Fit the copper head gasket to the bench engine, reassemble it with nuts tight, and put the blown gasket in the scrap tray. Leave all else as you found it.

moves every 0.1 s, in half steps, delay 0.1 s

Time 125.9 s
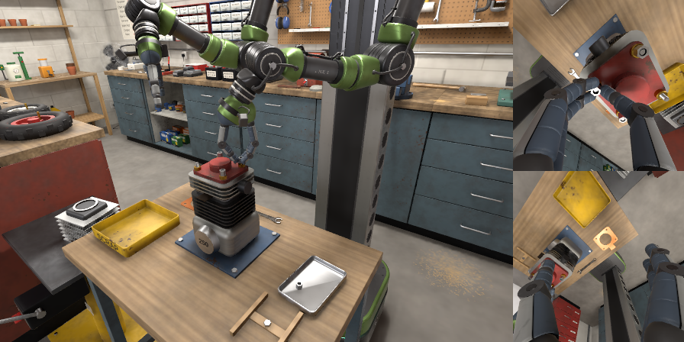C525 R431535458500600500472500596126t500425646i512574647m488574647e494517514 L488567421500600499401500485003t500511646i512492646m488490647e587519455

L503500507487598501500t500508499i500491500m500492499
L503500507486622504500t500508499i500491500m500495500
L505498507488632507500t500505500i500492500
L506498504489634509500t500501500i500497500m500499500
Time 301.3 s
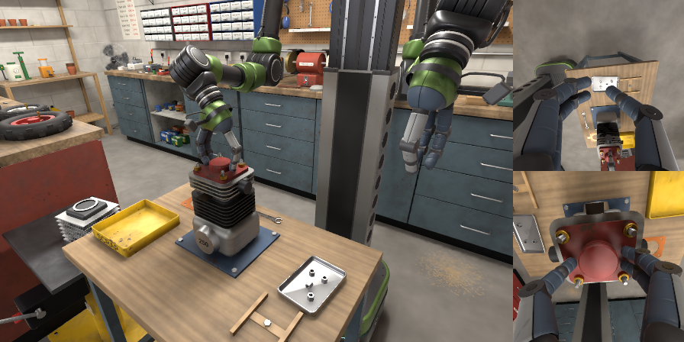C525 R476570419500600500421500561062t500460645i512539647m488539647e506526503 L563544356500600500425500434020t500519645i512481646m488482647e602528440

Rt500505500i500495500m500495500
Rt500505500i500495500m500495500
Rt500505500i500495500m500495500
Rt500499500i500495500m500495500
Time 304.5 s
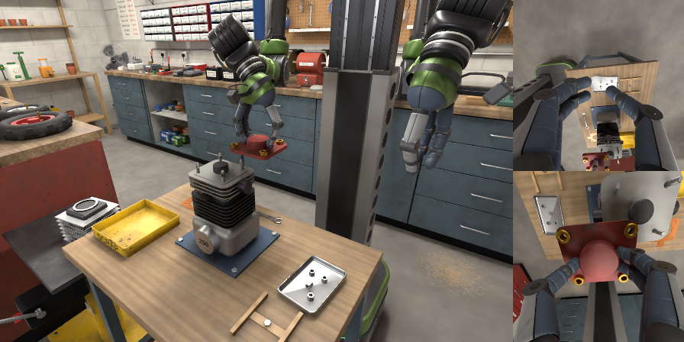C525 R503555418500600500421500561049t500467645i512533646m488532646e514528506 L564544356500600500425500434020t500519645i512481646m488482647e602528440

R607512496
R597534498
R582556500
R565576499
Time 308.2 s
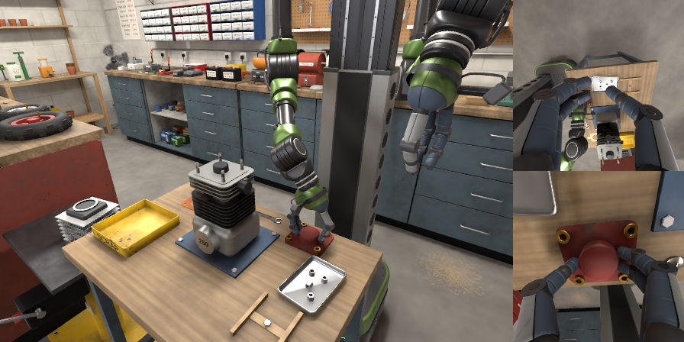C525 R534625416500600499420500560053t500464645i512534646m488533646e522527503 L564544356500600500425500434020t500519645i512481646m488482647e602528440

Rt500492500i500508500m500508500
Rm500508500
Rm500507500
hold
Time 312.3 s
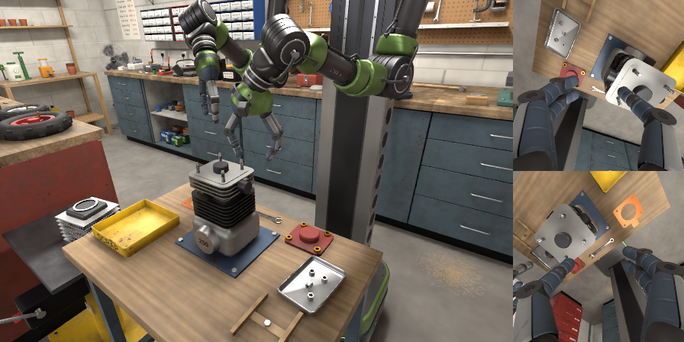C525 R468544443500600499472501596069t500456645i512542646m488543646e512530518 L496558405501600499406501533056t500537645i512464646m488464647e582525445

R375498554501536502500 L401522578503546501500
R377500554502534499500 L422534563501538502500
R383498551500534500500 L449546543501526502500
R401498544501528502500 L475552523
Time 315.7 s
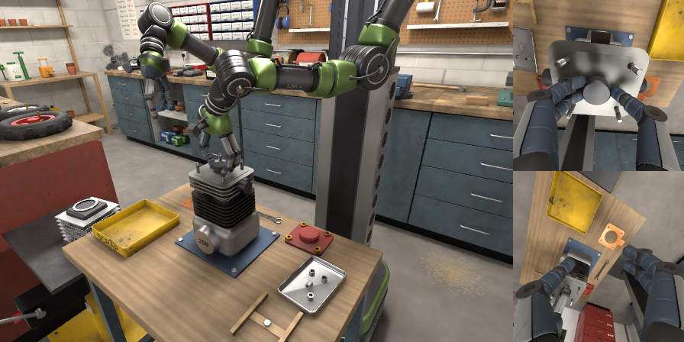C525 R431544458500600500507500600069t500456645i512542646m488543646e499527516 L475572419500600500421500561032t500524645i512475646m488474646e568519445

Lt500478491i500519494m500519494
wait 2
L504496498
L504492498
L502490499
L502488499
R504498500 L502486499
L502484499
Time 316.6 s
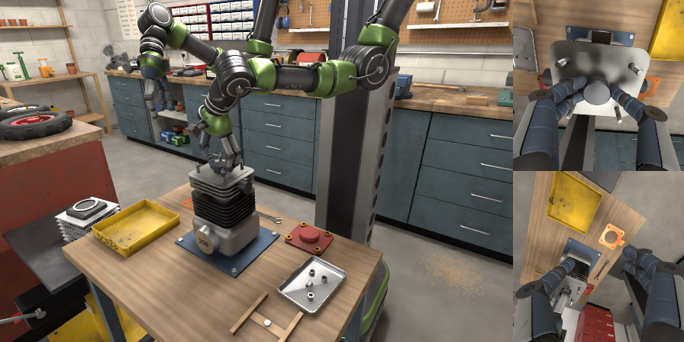C525 R431544457500600500507500600069t500456645i512542646m488543646e499527516 L475572419501600500421501561031t500524645i512476646m488475646e568519445

L502482499501500502500
L503480501
L503480501
L503480501
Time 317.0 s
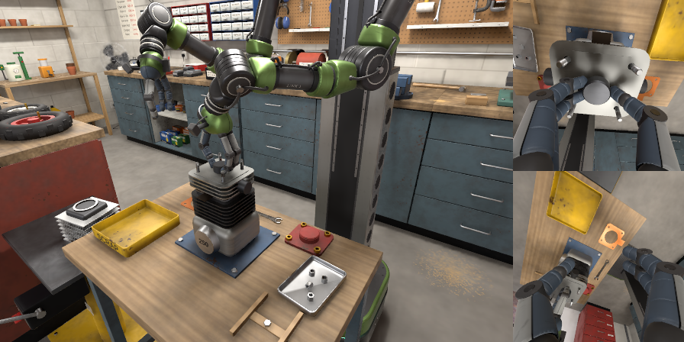C525 R431544457500600500507500600069t500456645i512542646m488543646e499527516 L475571419500600500420500561031t500523645i512476647m488475646e568520445

L503482501
L503482501
L503474501
L503474501
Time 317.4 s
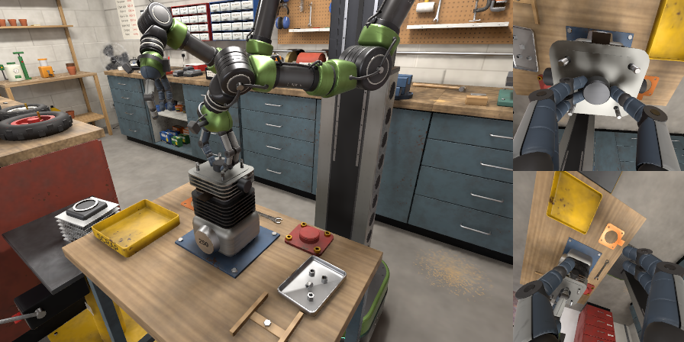C525 R431544457500600500507500600069t500456645i512542646m488543646e499527516 L475570419500600500420500561031t500523645i512476647m488475646e569520445

L503476501
L503480501
L503482501500502500500
L503482501
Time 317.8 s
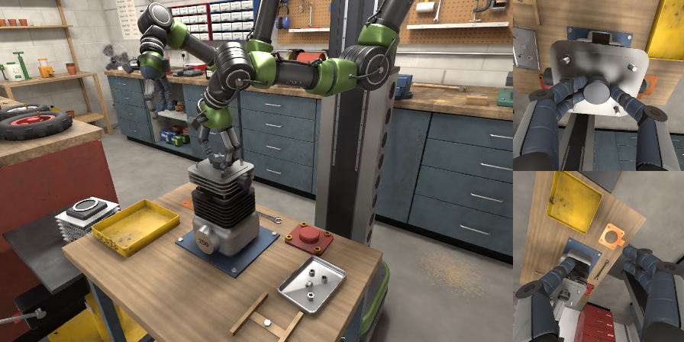C525 R431544457500600500507500600069t500456645i512542646m488543646e499527516 L475568419500600500420500561031t500523645i512476647m488475646e568519445

hold
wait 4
L504488500
L506488500
hold
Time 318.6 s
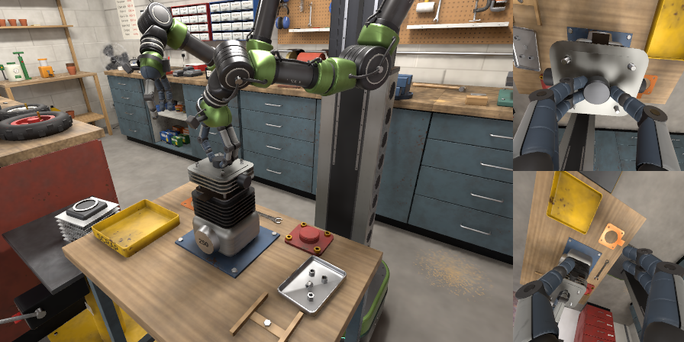C525 R431544457500600500507500600069t500456645i512542646m488543646e499527516 L475567419500600500421500561031t500523645i512476646m488475646e568519444

hold
hold
L507470501
L505448502
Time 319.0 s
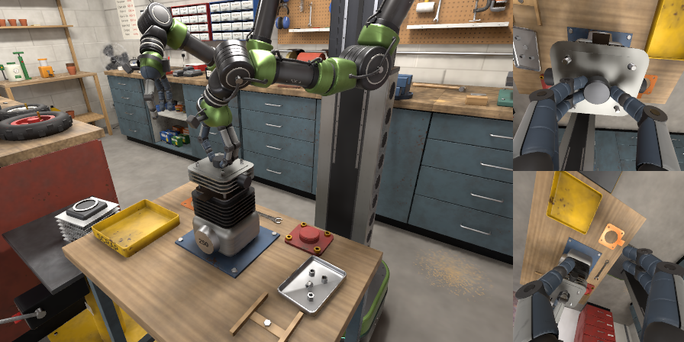C525 R431544457500600500507500600069t500456645i512542646m488543646e499527516 L475567419500600500421500561031t500524645i512477646m488475646e568519444

L505430502
L508432503t500485494i500513496m500513496
L504446500t500493499i500508499m500508499
L502450499t500513509i500492506m500492506
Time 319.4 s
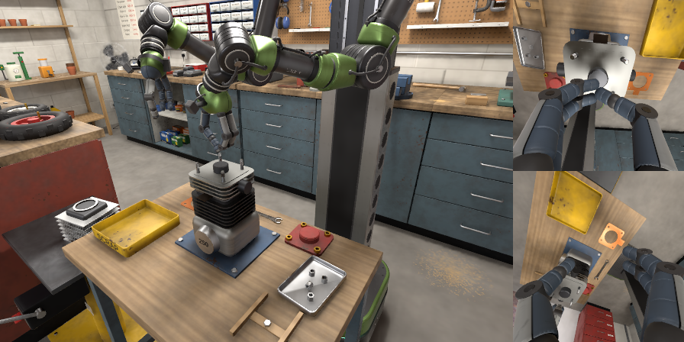C525 R432544458500600500507500600069t500456645i512542646m488543646e499527516 L476558419500600500421500561000t500503637i512493641m488492641e567519444

L502464499t500510508i500495505m500494505
Lt500506506i500498504m500497504
Li500503501m500502501
Lt500496501i500505500m500504501
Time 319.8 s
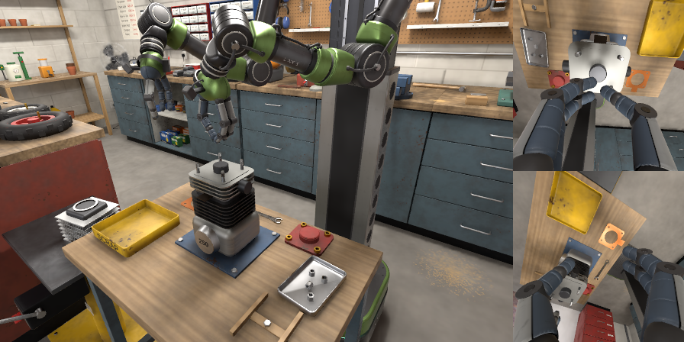C525 R431545457500600500507500600069t500456645i512542646m488543646e499527516 L476552419500600500421500561006t500511645i512489647m488488646e566518443

Lt500500501i500500499m500499500
L503508501t500512500i500488500m500490500
L503524501t500521500i500481500m500481500
L503536501t500525499i500479500m500479500
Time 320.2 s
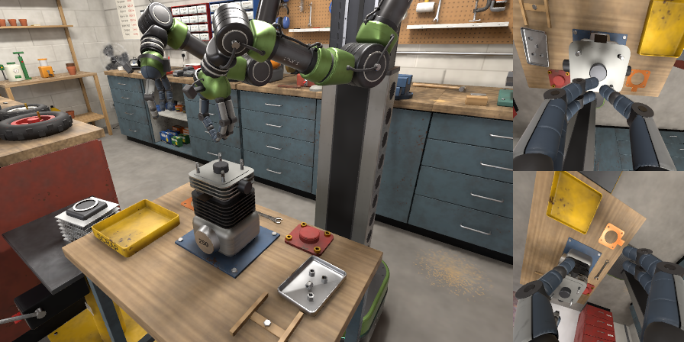C525 R431544458500600500507500600069t500456645i512542646m488543646e499527516 L476552419500600500421500561007t500512646i512490646m488487647e566518443

L503544501i500481500m500483500
L503544501
L503546501t500503500
L503542503
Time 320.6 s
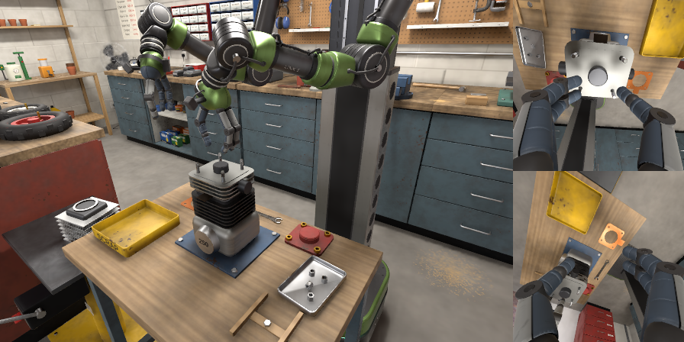C525 R431544457500600500507500600069t500456645i512542646m488543646e499527516 L476558419500600500421500561053t500536645i512467647m488466647e567518444

L503538503
L503528501
hold
hold
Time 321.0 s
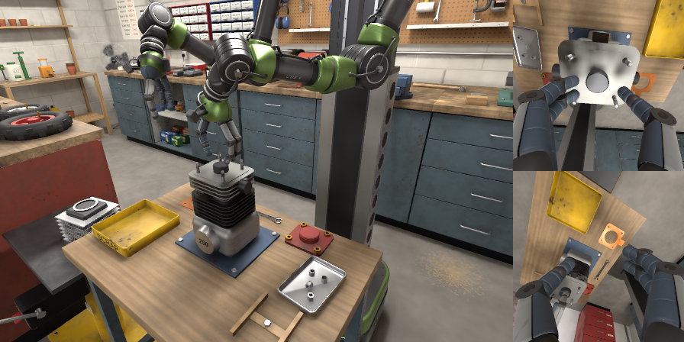C525 R431544457500600500507500600069t500456645i512542646m488543646e499527516 L476565419500600500421500561055t500537646i512464647m488465647e568519444

hold
hold
L503514501498498501500
L503530501
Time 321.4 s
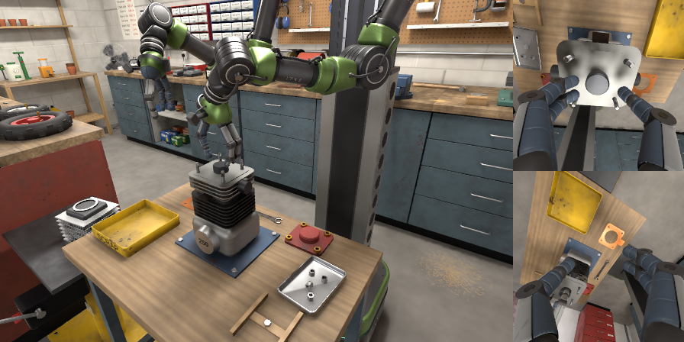C525 R431544457500600500507500600069t500456645i512542646m488543646e499527516 L476566419500600500421500561055t500537646i512464647m488465647e568519444

L503538501
L503534501
hold
L503510501
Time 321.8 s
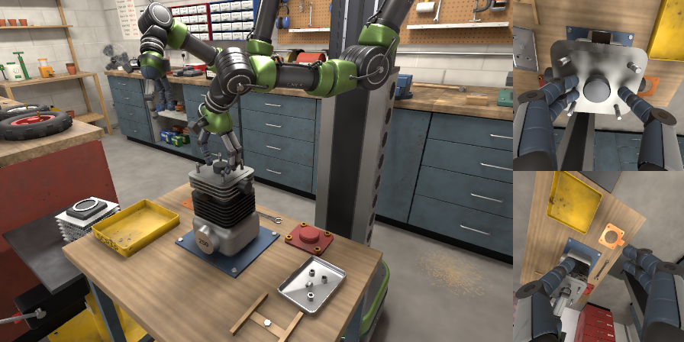C525 R431544457500600500507500600069t500456645i512542646m488543646e499527516 L475572419500600499420500561055t500537646i512464647m488465647e568519445

hold
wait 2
Lt500495500i500505500m500505500
L504500498503500501500
Lt500495500i500505500m500505500
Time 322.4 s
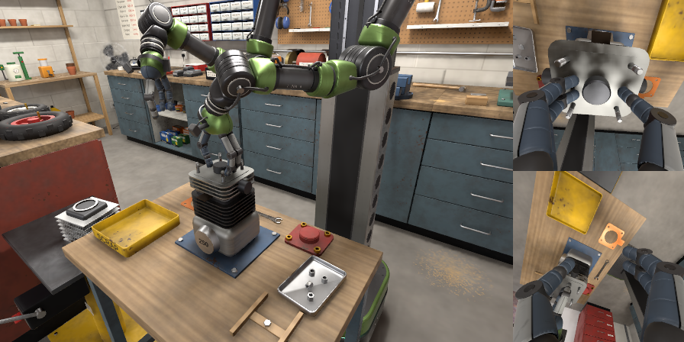C525 R431544457500600500507500600069t500456645i512542646m488543646e499527516 L475572419500600499420500561054t500536646i512465647m488465647e568519445

Lt500495500i500505500m500505500
Lt500495500i500505500m500505500
L503500501t500495500i500505500m500505500
Lt500495500i500505500m500501500
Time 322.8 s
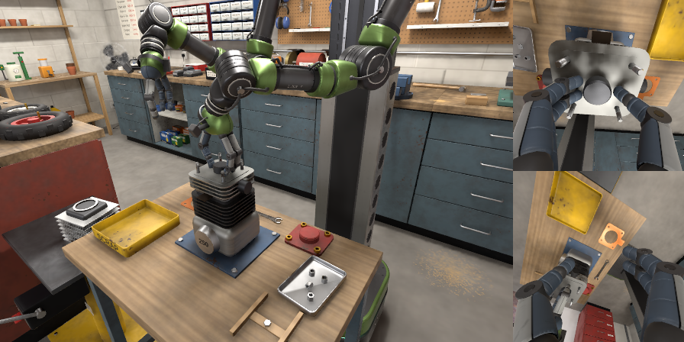C525 R431544457500600500507500600069t500456645i512542646m488543646e499527516 L476572419500600500420500561042t500530646i512471647m488470647e568519444

Lt500495500i500505500
Lt500498500i500505500
Lt500495499i500504499m500505499
Lt500487495i500511497m500511497
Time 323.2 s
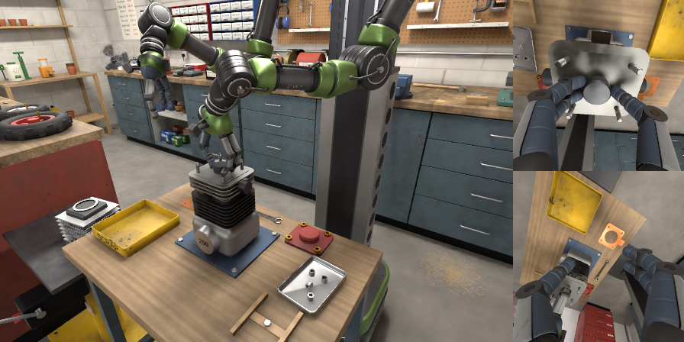C525 R431544457500600500507500600069t500456645i512542646m488543646e499527516 L475572419500600500420500561036t500526646i512474647m488471647e568519444

Lt500478491i500517494m500517495
Lt500477491i500519494m500516496
Li500519494m500516496
Lt500478491
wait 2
L504496500
L504492500
L503488501
L503484501
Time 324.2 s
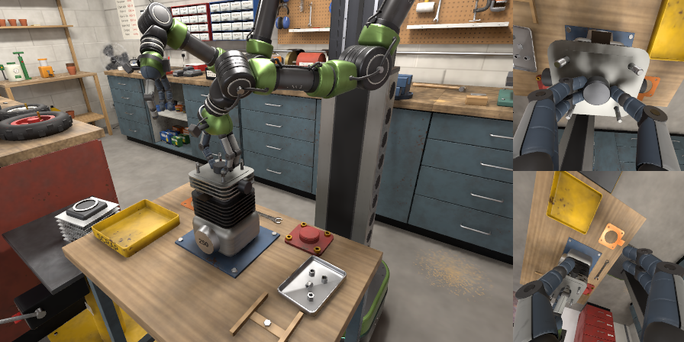C525 R431544457500600500507500600069t500456645i512542646m488543646e499527516 L475572419500600500420500561031t500523645i512476646m488475646e568520445

L503480501
L503476501
L503468501
L503462501m500517494
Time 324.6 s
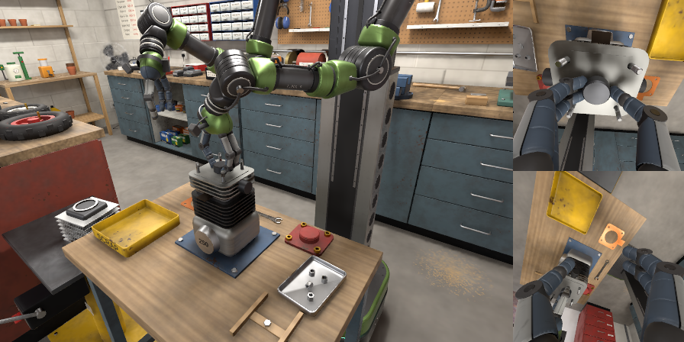C525 R431545457500600500507500600069t500456645i512542646m488543646e499527516 L475572419500600500420500560031t500523645i512476646m488474646e569520445

L503460501
L506468504t500484494m500515495
L503472501t500493499i500509498m500509498
L502474499t500515509i500490506m500491506
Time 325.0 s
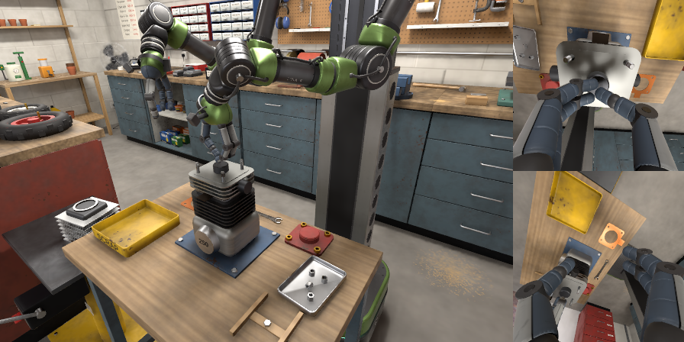C525 R432544458500600500507500600069t500456645i512542646m488543646e499527516 L475566419499600500420499561000t500503637i512492641m488489641e568519444

L502480499t500510509i500494506m500494506
Lt500507506i500497504m500497504
Lt500499502i500503501m500503501
Lt500495500i500505500m500505500
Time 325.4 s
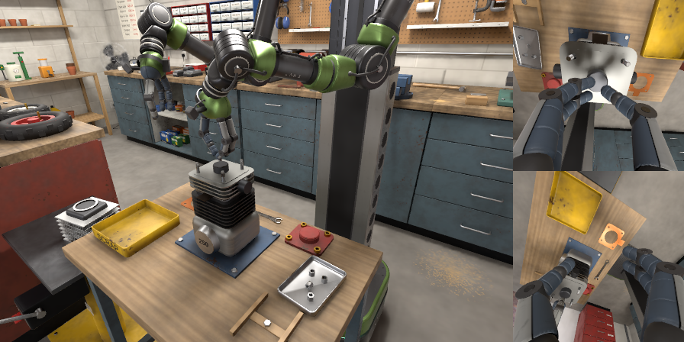C525 R431545457500600500507500600069t500456645i512542646m488543646e499527516 L475562419500600500420499561009t500512645i512487647m488485647e568519444

Lt500495500i500506500m500505500
Rt500502500i500498500m500498500 Lt500499500i500499500m500501500
R513500484492494492500t500505500i500495500m500495500 L505490502515500509500t500513500i500489500m500491500
R528500462480484483500t500505500m500495500 L509480505533502521500t500521500i500481500m500482500
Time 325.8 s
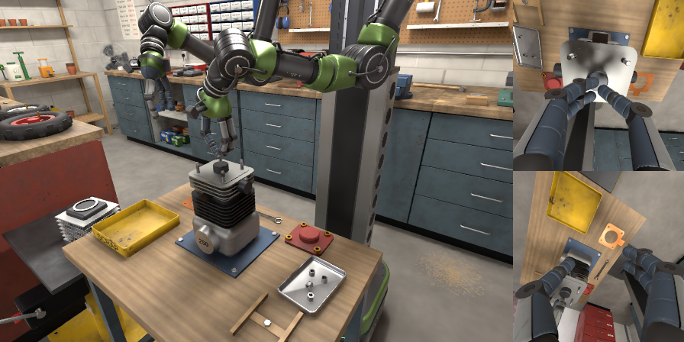C525 R431544458500600500507500600069t500456645i512542646m488543646e499527516 L475562419500600500420500561000t500508646i512492647m488490647e568519444

R548494439463470468500t500505500i500495500m500495500 L516454502556502540500t500522500i500480500m500479500
R566482420447460457500t500505500i500495500m500495500 L523424497573502556500t500515500i500484500
R577460414435456447500t500505500i500495500m500495500 L529394486578502567500
R580438417423454441500t500504500i500497500m500497500 L535376475575500570500
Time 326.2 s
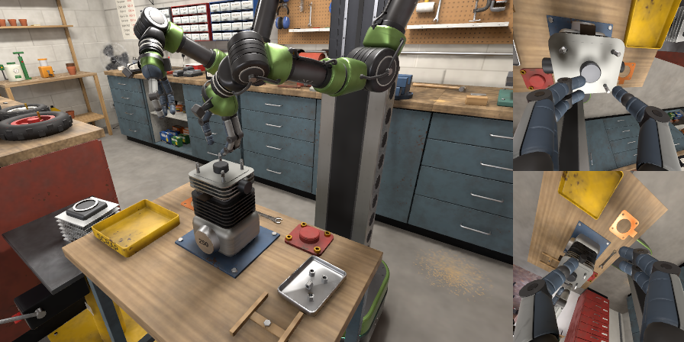C525 R438544449515598485495516599057t500463645i512536646m488537646e497527515 L476557421483595525424471558043t500531646i512471647m488470647e573521441

R570414434416458440500t500501500i500499500m500499500 L541370463566496570500
R556394453413462437500t500504500i500497500m500497500 L547372457556494567500
R537378474412468439500t500500501i500499500m500499500 L553374452549492564500
R519368494412474439500 L559380449543492560500
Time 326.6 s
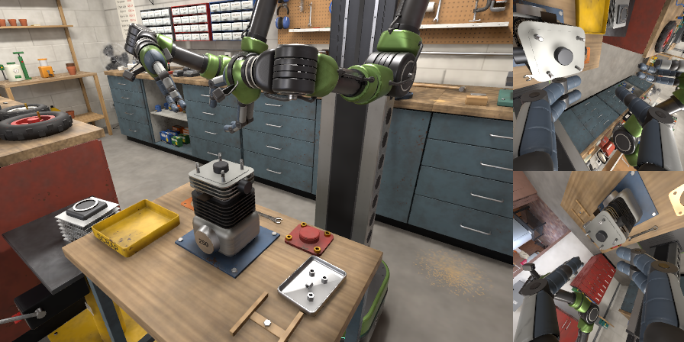C525 R450532436552573455485559579050t500466645i512533646m488534646e492525515 L481536416450566556444426537049t500533646i512467647m488467647e582523437

R501372513416480444500t500499500 L564384445539490557500
R487378525422486448500 L569388443535490557500
R478398531435490458500 L574396443531490554500
R478422531449494467500 L575406445527490549500
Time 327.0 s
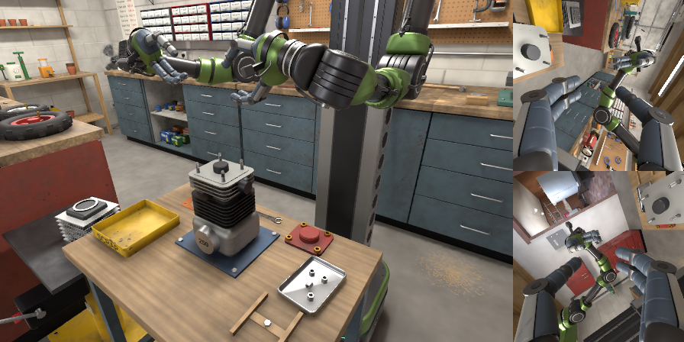C525 R452510436575527440502591542049t500466646i512532646m488533646e488523514 L490516408430532563471406516050t500534646i512467647m488467647e589525437

R483450522467496479500 L567422452521492541500
R491474515482498488500 L554440462516492532500
L536462476511496521500
L521480489
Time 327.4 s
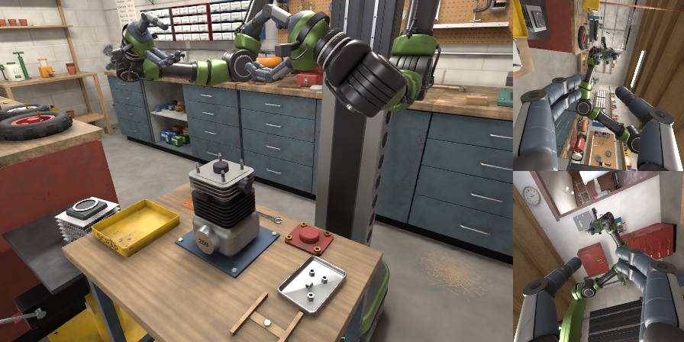C525 R449500440579501439515597521049t500466645i512532646m488533646e486522514 L501502400421506562495400503050t500534646i512467647m488467647e593526437

hold
L504496500501500502500
hold
hold
L501500502
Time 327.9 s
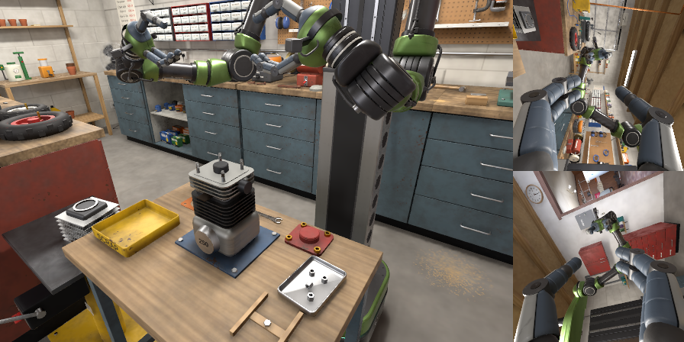C525 R449499440579499439516597520049t500466645i512532646m488533646e486522514 L503499398421500561500400500050t500534646i512467647m488467647e594526437

R503504501 L503504501
R503512501e497512499 L503512501e499512498
R503522501e497522499 L503522501e499524498
R503530501e497536499 L503532501e499536498
R503538501e497542499 L503540501e499544498
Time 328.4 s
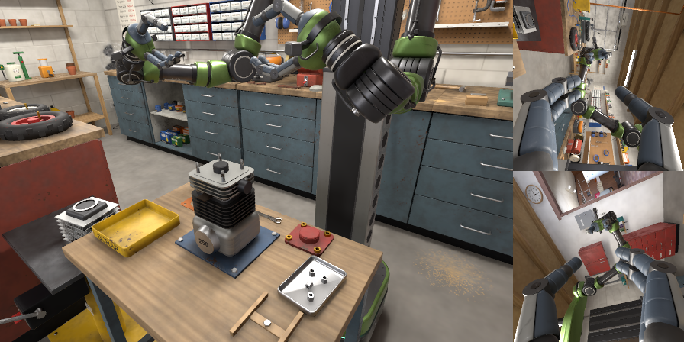C525 R449501440579500439516597520049t500466645i512532646m488533646e486524514 L503501398421500561500400500050t500534646i512467647m488467647e594528437

R503548501e499550498 L503548501e499550498
R503558501e499554498 L503558501e499554498
R503568501e499556498 L503566501e500556500
R503566501e499556498 L503566501e500556500
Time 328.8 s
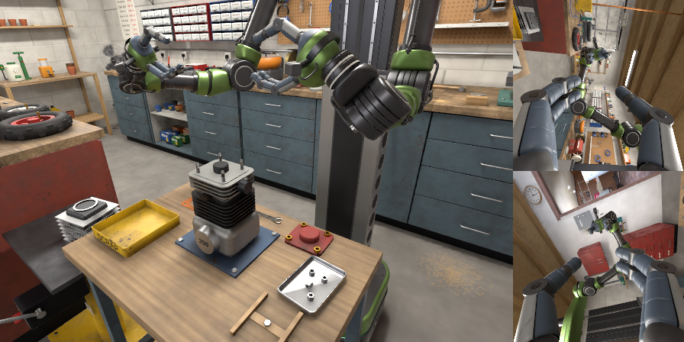C525 R449509440579500439516597520049t500466645i512532646m488533646e486532514 L503509398421500561500400500050t500534646i512467647m488467647e594535437

R503560501e499556498 L503560501e499556498
R503556501e497556499 L503558501e499556498
R503556501e497556499 L503556501e499556498
R503556501e497556499 L503556501e499556498
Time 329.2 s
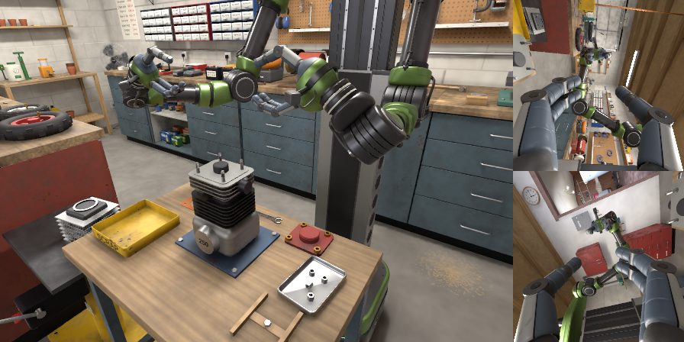C525 R449519440579499439516597520049t500466645i512532646m488533646e486541514 L503519398421500561500400500050t500534646i512467647m488467647e594545437

R503556501e497556499 L503556501e499556498
R503554501e497556499 L501554502e499556498
R503554501e497556499 L501556502e499556498
R503552501e497556499 L501554502e499556498
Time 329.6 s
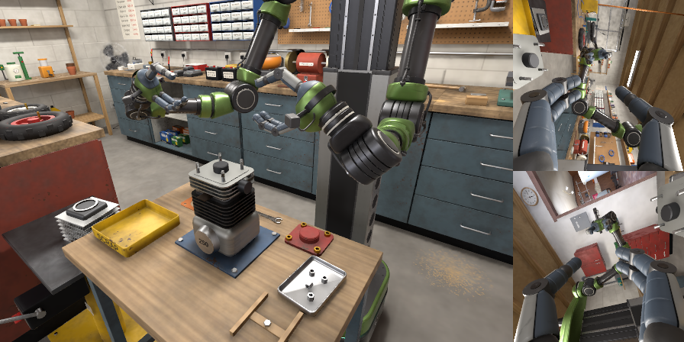C525 R449529440579499439516597520049t500466645i512532646m488533646e486550514 L503529398421500561500400500050t500534646i512467647m488467647e594554437

R503554501e497556499 L503556501e499556498
R503554501e497556499 L503554501e499556498
R503556501e499556498 L503556501e499556498
R503554501e499556498 L503554501e499556498
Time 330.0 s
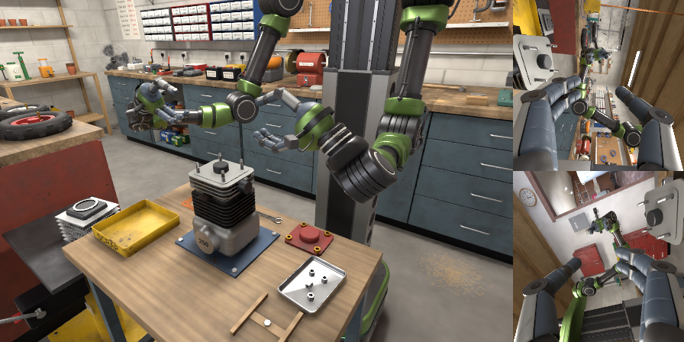C525 R449538440579500439516597520049t500466645i512532646m488533646e486559514 L503538398421500561500400500050t500534646i512467647m488467647e594563437

R503556501e499556498 L503556501e499556498
R503554501e497556499 L503554501e499556498
R503556501e497556499 L503556501e499556498
R503556501e497556499 L503556501e499556498
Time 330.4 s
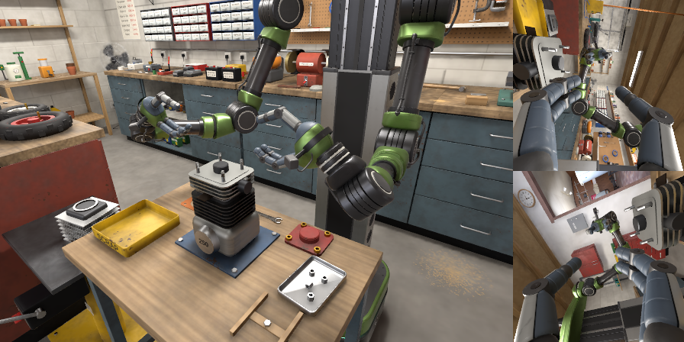C525 R449547440579500439516597520049t500466645i512532646m488533646e486569514 L503547398421500561500400500050t500534646i512467647m488467647e594572437

R503556501e497556499 L503556501e499556498
R503556501e497556499 L503556501e499556498
R503556501e497556499 L503556501e499556498
R501554502e497556499 L503554501e499556498
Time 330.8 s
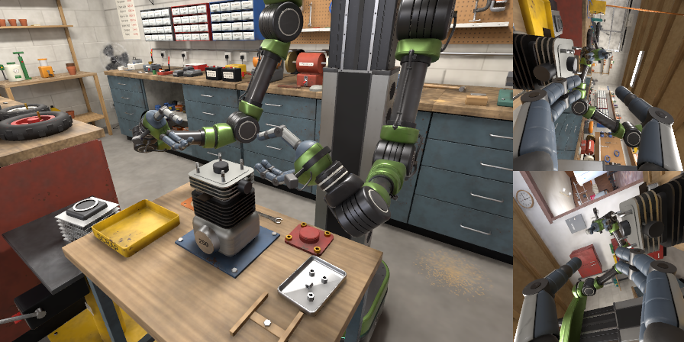C525 R449557440579500439516597520049t500466645i512532646m488533646e486578514 L503557398421500561500400500050t500534646i512467647m488467647e594582437

R501554502e497556499 L503554501e499556498
R501554502e497556499 L503554501e499556498
R503556501e499556498 L501556502e499556498
R503554501e500556500 L501556502e499556498
